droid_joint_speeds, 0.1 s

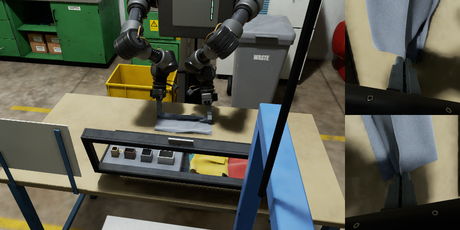R joints 79 0 -139 125 -74 -59 135, 371 -143 38, 46 2 -89, 89 -3 46, 2. L joints 81 -17 -142 116 -78 -39 140, 377 108 38, 45 18 -87, -89 11 -44, 2. Torso joints 888. Base. Camera 1513 84 884, -80 -11 -60, -14 99 0

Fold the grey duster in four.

[0.10, 0.07, 0.10, 0.09, 0.06, 0.15, -0.13, 1.00, 0.06, -0.04, 0.04, 0.11, -0.08, 0.05, 0.13, 1.00, 0.000, 0.000, 0.000, 0.00]
